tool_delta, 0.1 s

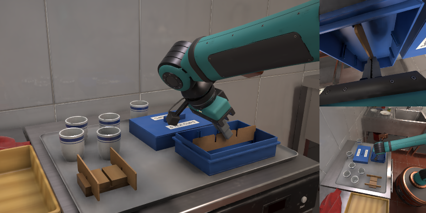R 168 299 735, 53 79 30, -50 0 87, 2. Camera 1211, 0 30 95, 100 -2 0

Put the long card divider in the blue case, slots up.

R504500505500500500498
